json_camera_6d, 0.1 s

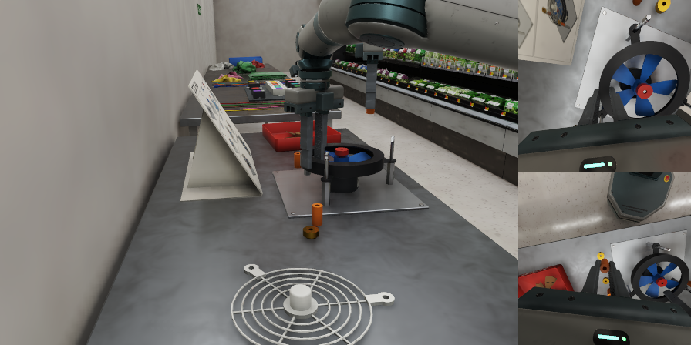R 301 -187 1143, 3 95 32, -24 32 -92, 20. L 122 -24 954, 2 95 32, 84 -19 50, 23. Camera 1189, -3 -95 -32
{"right": {"position": [0.301, -0.187, 1.143], "rotation": [0.969, 0.047, -0.241, -0.244, 0.317, -0.917], "gripper": 0.020}, "left": {"position": [0.122, -0.024, 0.954], "rotation": [-0.534, -0.254, 0.806, 0.845, -0.188, 0.501], "gripper": 0.023}}

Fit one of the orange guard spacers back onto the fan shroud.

{"right": {"position": [0.301, -0.187, 1.143], "rotation": [0.969, 0.046, -0.241, -0.243, 0.316, -0.917], "gripper": 0.000}, "left": {"position": [0.122, -0.023, 0.953], "rotation": [-0.534, -0.253, 0.807, 0.845, -0.188, 0.501], "gripper": 0.040}}
